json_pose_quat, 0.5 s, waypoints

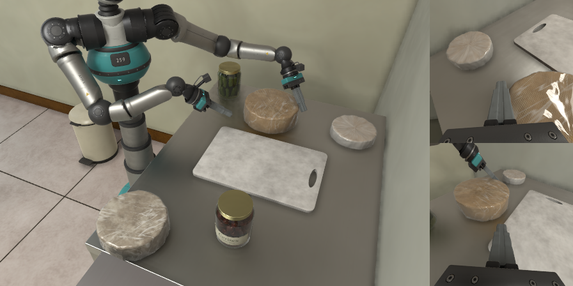R 289 340 1059, 19 80 -57, 97 -23 1, 0. L 321 652 1024, 68 14 -72, 18 -98 -2, 0. Camera 1214 -55 1798, -70 26 -66, 34 94 0
{"right": {"position": [0.289, 0.340, 1.059], "rotation": [0.286, -0.694, -0.550, -0.366], "gripper": 0.000}, "left": {"position": [0.321, 0.652, 1.024], "rotation": [0.043, -0.925, -0.081, -0.370], "gripper": 0.000}}

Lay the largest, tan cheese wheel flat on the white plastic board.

{"right": {"position": [0.288, 0.339, 1.059], "rotation": [0.286, -0.694, -0.550, -0.367]}, "left": {"position": [0.278, 0.583, 1.022], "rotation": [0.035, -0.926, -0.079, -0.367]}}
